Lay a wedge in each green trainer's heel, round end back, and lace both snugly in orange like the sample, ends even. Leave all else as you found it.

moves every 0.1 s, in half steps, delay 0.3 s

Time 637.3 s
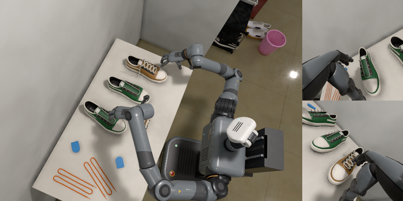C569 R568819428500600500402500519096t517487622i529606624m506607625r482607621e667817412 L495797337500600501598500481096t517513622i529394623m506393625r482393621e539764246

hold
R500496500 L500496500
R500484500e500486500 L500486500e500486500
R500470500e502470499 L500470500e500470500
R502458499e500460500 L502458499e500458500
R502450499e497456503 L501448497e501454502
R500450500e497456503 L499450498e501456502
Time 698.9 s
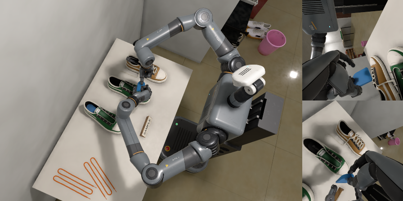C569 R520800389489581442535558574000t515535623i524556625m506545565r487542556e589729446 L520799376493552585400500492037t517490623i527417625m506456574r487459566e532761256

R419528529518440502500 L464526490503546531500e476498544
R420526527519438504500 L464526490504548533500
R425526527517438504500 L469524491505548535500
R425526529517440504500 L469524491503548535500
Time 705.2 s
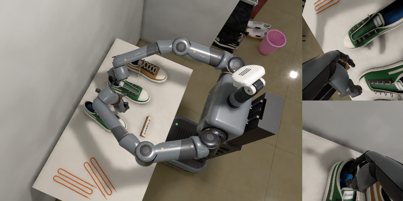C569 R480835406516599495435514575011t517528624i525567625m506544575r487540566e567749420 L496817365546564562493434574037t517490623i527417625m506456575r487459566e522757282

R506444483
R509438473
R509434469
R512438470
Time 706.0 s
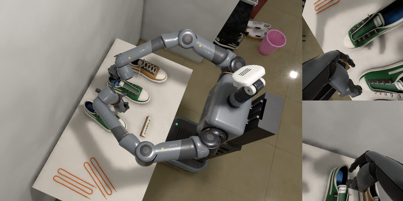C569 R482813399510599497435509575010t517528624i525565625m506544575r487540566e570735421 L497817364546564562493434574037t517490623i527417625m506456575r487459566e522757282

hold
hold
Lt500495500i499506500
Lt500490500i499511500
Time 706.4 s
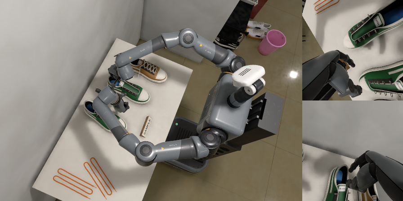C569 R482813399511599497435509575010t517528624i525565625m506544575r487540566e570735421 L496817365546564562493434574037t517490623i527417625m506456575r487459566e522757282

Lt500489500i499512500
Lt500490500i499512500
Lt500492500i499512500
Lt500492500i500505500
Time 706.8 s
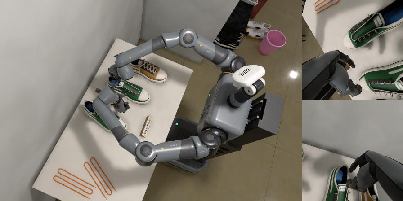C569 R482813399511599497435509575010t517528624i525565625m506544575r487540566e570735421 L496817365546564562493434574027t517484623i526424625m506456575r487459566e522757282

Lt500491500i499506500
Lt500499500i500504499
Lt500497499i499509498m500500498r500500498
Lt500498500i500501500m500500501r500500501
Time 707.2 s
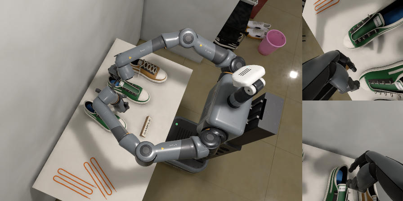C569 R482813399511599497435509575010t517528624i525565625m506544575r487540566e570735421 L496817365546564562493434574012t517474624i525436625m506456575r487459566e522757282

Lt500498500i500501500m500500501r500500501
Lt501495499i500503499m500500499r500500499
Lt500498500i500499500m500500501r500501500
Lt500497500i500502500m500500499
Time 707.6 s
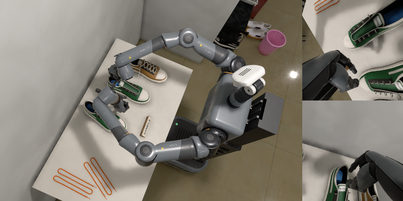C569 R482813399511599497435509575010t517528624i525565625m506544575r487540566e570735421 L496817365546564562493434574004t517469623i525442624m506456575r487459567e522757282

Lt499501501i500496501m500500501r500500501
Lt500499500i500501500
Lt500501500i500498500
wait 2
Li500496501
Lt499510502i501486503
Lt500524503i503470503
Lt500538500i503468501
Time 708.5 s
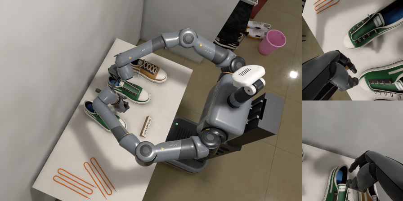C569 R482813399511599497435509575010t517528624i525565625m506544575r487540566e570735421 L496817365546564562493434574004t517468623i525440624m506456575r487460567e522757282

Lt501533498i503470497
Lt501522496i502481496
Lt500511497i501490497
hold
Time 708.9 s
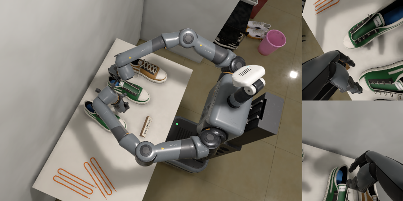C569 R482813399511599497435509575010t517528624i525565625m506544575r487540566e570735421 L496817365546564562493434574055t517502625i528405627m506456575r487460567e522757282

hold
hold
Rt500499500i500502500
Rt499491502i501512502
Rt499476502i502526502
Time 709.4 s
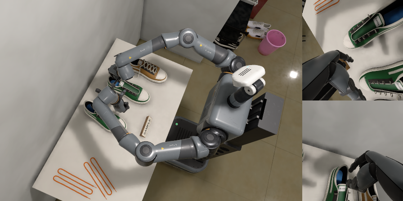C569 R482813399511599497435509575010t517528624i525565625m506544575r487540566e570735421 L496817365546564562493434574070t517512622i529395624m506456575r487460567e522757282

Rt500467499i503533499
Rt501468496i503528496
hold
hold
hold
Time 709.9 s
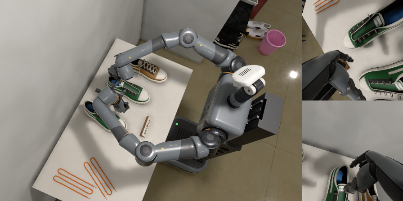C569 R482813399511599497435509575050t516502625i528594627m506544575r487540566e570735421 L496817365546564562493434574070t517512622i529395624m506456575r487460567e522757282

Rt500499500i500501500
hold
hold
hold
B504500500
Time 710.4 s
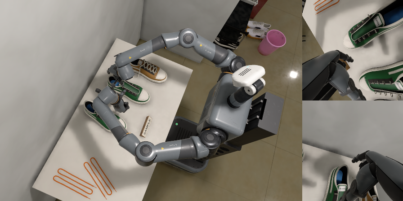C569 R482813399511599497435509575072t517487622i529606623m506544575r487540566e570735421 L496817365546564562493434574070t517512622i529395624m506456575r487460567e522757282

B515500500
B526500500
B530500500
B524500500
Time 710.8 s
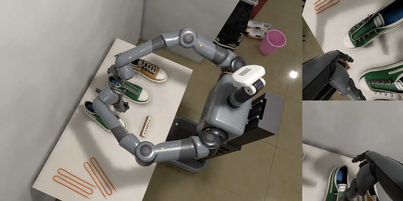C569 R482813399510599497435509575071t517487622i529605624m506544575r487540566e567735422 L496816365546564562493433574070t517512622i529395624m506456575r487460567e520757283

hold
hold
hold
hold
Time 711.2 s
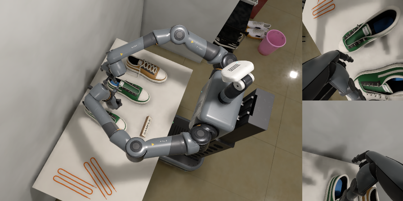C569 R469814404511599497435510575071t517487622i529605624m506544575r487540566e558735425 L483818370546564561493434575070t517512622i529395624m506456575r487460567e511757287

hold
hold
hold
hold
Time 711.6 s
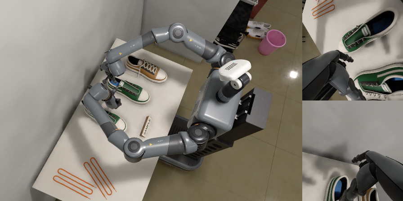C569 R473812403510599497435508575071t517487622i529605624m506544575r487540566e559735425 L487816368545564562494433574070t517512622i529395624m506456575r487460567e512757286

hold
hold
R531492520483518489500t500503501i499492501 L499492460490476495500t500497501i499508501
R549496543465538475500t500509502i499486502 L487494423478452487500t500492501i499513501
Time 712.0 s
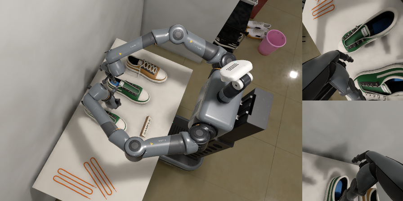C569 R470814404511599497435510575071t517487622i529605624m506544575r487540566e559736425 L485818369546564561493434575070t517512622i529395624m506456575r487460567e511757287

R557496553457546472500t500511502i499485499 L484496410475442484500t500489501i499515499
R561496553457546472500t500510501i499488494 L487494411475442484500t500489501i499512494
R567492551456546470500t500510497i500489488 L490494407475442484500t500490497i499513486
R569492551458546469500t500510493i499489486 L491496409475442484500t500488491i499512486
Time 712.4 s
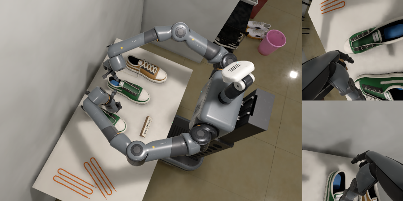C569 R480812410520594474455533583057t517495624i528592625m506544575r487540566e563737435 L483816356532569565467444576057t517505623i528408625m506456575r487460567e514755278

R568494553460546468500t500511488i499489490 L489500412475444484500t500487485i499510490
R565496552461546466500t500512486i499489495 L486504413475444486500t500489486i499510496
R567496551463546465500t500511490i499490499 L486504413475442486500t500490492i499510499
R568496549463548465500t500510495i499489500 L488506413475442484500t500490497i499512500
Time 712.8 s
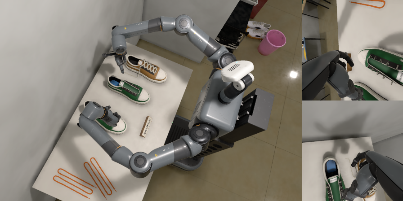C569 R493810418524578443489561579038t517506620i527579612m506544575r487540566e571742448 L480816339515577562434462564036t517492619i527423611m506456575r487460567e518753266

R570496548462548463500t500509498 L488508413475444484500t500489499i499507500
R570496548462546463500t500511499i500494499 L486510413475444484500t500490500i500505500e518490476
R570496548465546464500i500496499 L484512414475442486500t500493500i500503500
R570496548466544462500t500507500 L484514414475442486500t500494500
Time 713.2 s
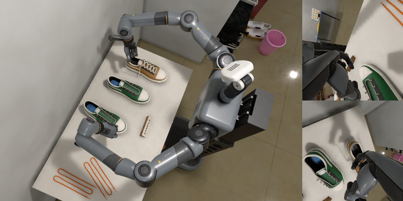C569 R507809428515553417531578555019t517520608i526566609m506544575r487540566e582749459 L477817319500587549408480535017t517479608i526435609m506456575r487460567e523752258

R571496545464544462500t500496500e564518533 L486518413475444484500t500504499i500503499m500500499
R570496543464544462500t500498499i500496499m500500498r500500499e570512531 L484518414475444484500t500503500i500501500m500501500
R570496543466544462500t500501500i500500501m500501500r500500501 L483522417475442486500t500499500m500500501
R572496543466544462500t500503500m500500501 L483526417475444486500t500497500m500500501
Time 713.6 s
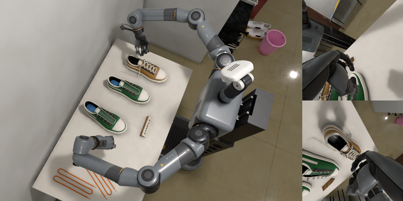C569 R521807438494527404565574517006t517530608i525561608m506544575r487540566e596754467 L473820300493595530400494494005t517470608i525439609m506456575r487460567e526751254

R570494543464544462500t500504501i500502501m500500501r500500501 L485528422476450488500t500496500
R572494543464544462500t500500499i500500499 L487538432479456489500t500500499i500501499m500500499
R572494541464544462500t500502499i500497498m500500498r500500498 L492552456486470492500t501497499i500503498m500500497r500500498
R572492541463544465500t500500499i500499500m500500499r500500499 L495564481494486496500t500501500i500501500m500500499r500501500
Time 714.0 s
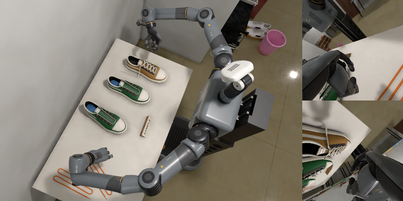C569 R536805447465508406582552474006t517529608i525560609m506544575r487540567e613756472 L469825281496599509411501454005t517470608i525440609m506456575r487460567e527754253

R572492541463542465500t500503499i500498499m500500499r500500499 L497572493497496499500t500498500i500501500r500500499
R572492541463542465500t500505499i500497499m500500497r500500497 L499572498i500498502r500500501
R574490542463542465500t500501501i500502501m500500501r500500501 L502544499499500503500i500498501m500500501
R579490544461544466500 L502514499
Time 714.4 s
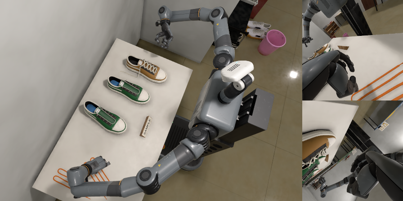C569 R550803457437497423576517437004t518531607i525559608m506544574r487540566e631753473 L467837272500600501422501438003t518469607i525442608m506456574r487460566e525763256

R583488547462542470500
R585488548463540471500i500501500
R587488552466538473500
R580488551470534477500
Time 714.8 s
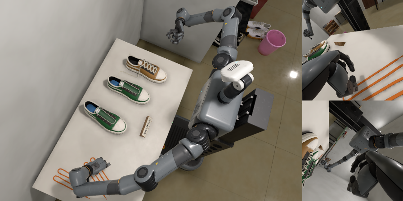C569 R566801467414499448551478417003t518533607i525560609m506544575r487540566e646746469 L467845272500600500422500438003t518468607i525440609m506456575r487460566e524766257

R550490530482522486500
R516496509
hold
R498502501
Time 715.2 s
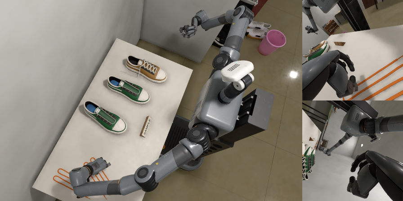C569 R584799479404506473521451415004t518532608i525560609m506544575r487540567e654739465 L467845272499600500422500438003t518468607i525440609m506456575r487460566e524765257

L500506500
L502530493500496500500
L504554488500494500500
L503558490
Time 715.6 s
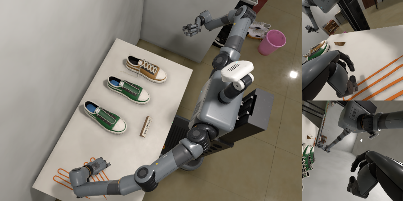C569 R584799479404507474519450415004t518532608i525560609m506544575r487540567e654739465 L467845272499600500422499438003t518468607i525440609m506456575r487460566e524766257

L500548496500498500500
L500526500
L500508500
hold
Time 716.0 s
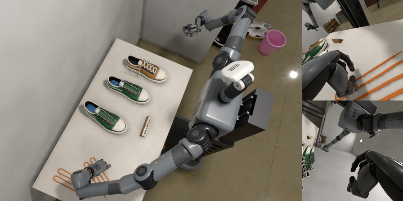C569 R584799479404507474520450415004t518532608i525560609m506544575r487540567e654739465 L468856270500600500423500436003t518468607i525440609m506456575r487460566e524774260

hold
hold
L500504500
L500508500
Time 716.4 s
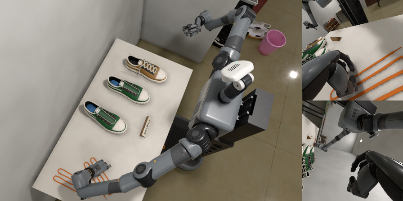C569 R584799479404507474520450415004t518532608i525560609m506544575r487540567e654739465 L468858270500600500424500435003t518468607i525440609m506456575r487460566e523775261

R500500500 L500510500
L500512500
L500512500
L500500500t500500501
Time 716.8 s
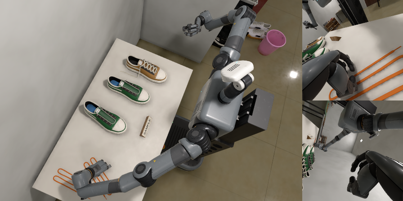C569 R584799479404507474520450415004t518532608i525560609m506544575r487540567e654739465 L468860270500600500424500435003t518468607i525440609m506456575r487460566e523776262

hold
hold
hold
hold
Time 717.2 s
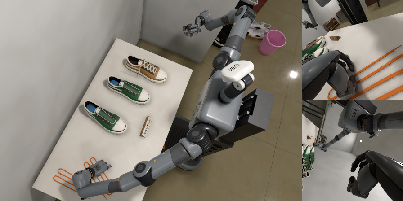C569 R584799479404507474520450415004t518532608i525560609m506544575r487540567e654740465 L468860270500600500424500435003t517468608i525440609m506456575r487460566e523776262

hold
Lt500499500i500501500
Lt500495500i500505500
hold
Li500505500
Lt500497500i500505500
Lt500497500i500505500
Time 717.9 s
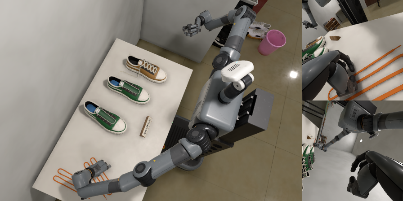C569 R584799479404507474520450415004t518532608i525560609m506544575r487540567e654739465 L468860270500600500424500435000t518464608i525444609m506456575r487460566e523776262

Lt500497500i500505499
Lt500496500i500505499
Lt500496500i500505499
hold
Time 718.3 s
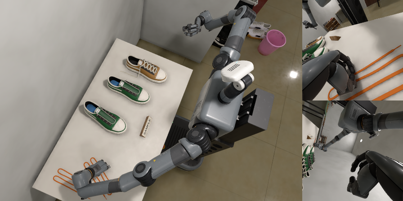C569 R584799479404507474520450415004t518532608i525560609m506544575r487540567e654739465 L468860270500600500424500435000t518461608i524449609m506456575r487460566e523776262

Lt500498499i500503498
Lt500495497i499505496m500500498r500500498
Lt501493496i500508495m500500497r500500497
hold
Lm500500497r500500497
Lm500500497r500500497
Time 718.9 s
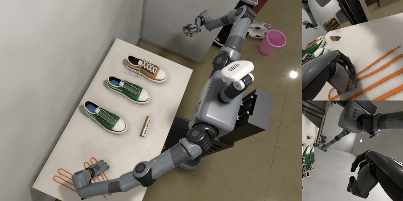C569 R584799479404507474520450415004t518532608i525560609m506544575r487540567e654739465 L468860270500600500424500435000t518461608i524450610m506456573r487460565e523776262

Lm500500497
Lm500500497r500500497
L496490501m500500497
L494474502m500500497r500499497
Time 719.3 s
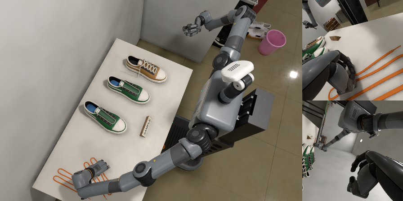C569 R584799479404507474520450415004t518532608i525560609m506544575r487540567e654739465 L468860270500600500424500435000t518461608i524450610m506456570r487460561e523776262

L494452502m500500497
L498434501m500500497r500499498
L500446500m500499498r500499498
L502476499
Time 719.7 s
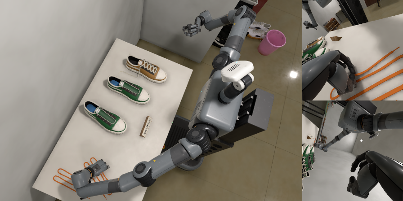C569 R584799479404507474520450415004t518532608i525560609m506544575r487540567e654739465 L467856270500600500424500435000t518461608i524450610m506456566r487459559e523772260

Lm500499499r500499499
hold
Lr500499500
hold
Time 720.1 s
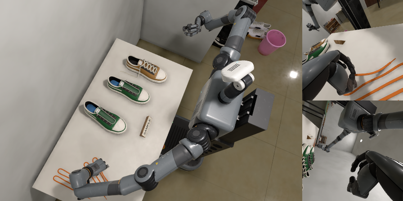C569 R585799479404507474520450415004t518532608i525560609m506544575r487540567e654739465 L467847270499600500424499435000t518461608i524450610m506455564r487458556e524767257

L500484500504496500500
L499438498513486501500
L499394496521476505500
L500374494526472505500
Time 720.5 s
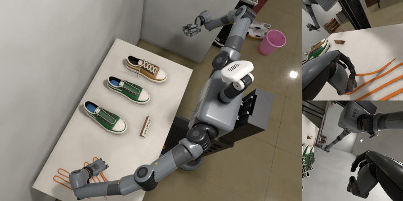C569 R584799479404507474520450415004t518532608i525560609m506544575r487540567e654739465 L467846271500600501424500435000t518461608i524450610m506455563r486457556e525767257

L502372495527472504500
L501376497527472504500
L501378497527472504500
L504376500527474503500
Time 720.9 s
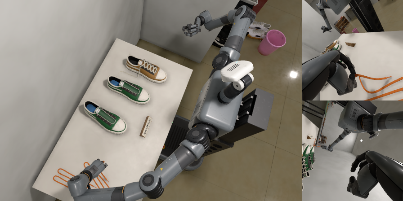C569 R584799479404507474520450415004t518532608i525560609m506544575r487540567e654740465 L466824270495599516436509424000t518461608i524450610m506455563r486457556e533755246

L508374503527478498500
L514374509528484494500
L520372512529490491500
L523372515528492489500
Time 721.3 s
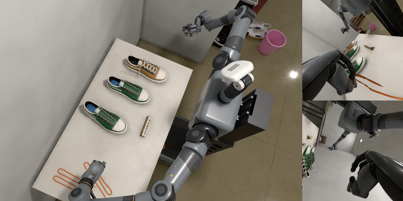C569 R584799479404507474520450415004t518532608i525560609m506544575r487540567e654740465 L467794271487593535453526415000t517461608i524450610m506455563r486457556e543746239

L523374515527492487500
L525372514527492487500
L525372516527492487500
L525374516527494487500
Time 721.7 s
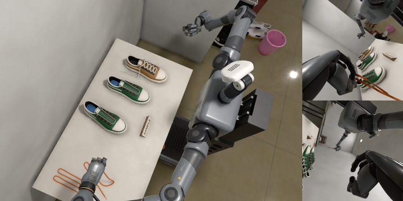C569 R584799479404507474520450415004t518532608i525560609m506544575r487540567e654739465 L472765275491585552462546419000t517461608i524450610m506455563r486457556e549740237

L524372517530494488500
L524372517530492488500
L524374517527492487500
L526374518525494488500
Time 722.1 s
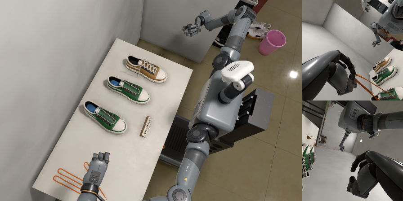C569 R584799479404507474520450415004t518532608i525560609m506544575r487540567e654739465 L478737279495573568471564429000t517461608i524450610m506455563r486457556e554735236

L529376521524500491500
L534378526521506494500
L538380530518510495500
L541380533516514496500
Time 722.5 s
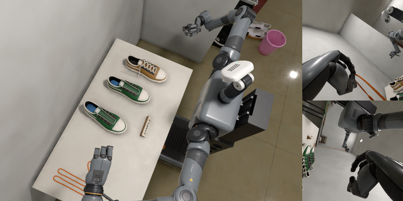C569 R584799479404507474520450415004t518532608i525560609m506544575r487540567e654739465 L484712282497561579479577440000t517461608i524450610m506455563r486457556e556732236

L542380535516516496500e459496522
L543382535514516497500
L546380536514516499500
L544382537514516497500
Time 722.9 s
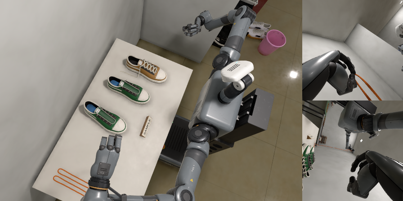C569 R584799479404507474520450415004t518532608i525560609m506544575r487540567e654739465 L494683290508550586477585453000t517461608i524450610m506455563r486457556e549732239

L545382538514516497500
L545390545512516498500
L549404554511514500500
L555430571505512502500
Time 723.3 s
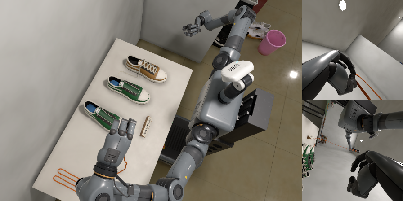C569 R584799479404507474520450415004t518532608i525560609m506544575r487540567e654739465 L504660296519543589474589463000t517461608i524450610m506455563r486457556e538727250

L562456588498510505500
L566474599494508507500
L568482602494508507500
L568484604492508507500e497476527
